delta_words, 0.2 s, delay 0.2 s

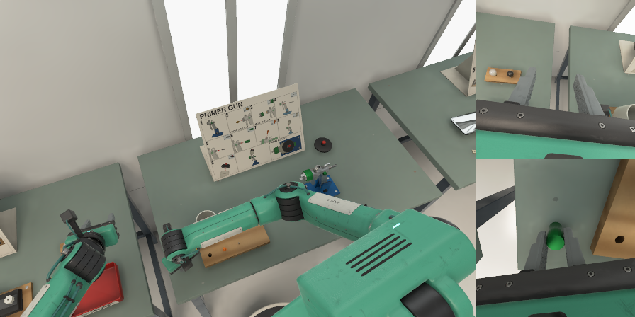R -195 1145 311, -1 100 -1, 77 1 64, 23. L -387 843 347, -23 64 73, 95 0 30, 53. Base. Camera 1180, -1 84 55, 100 1 0

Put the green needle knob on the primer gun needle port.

R right 9 up 25 ccw 1 tipleft 2 close 23 L tipaway 0 B500500500
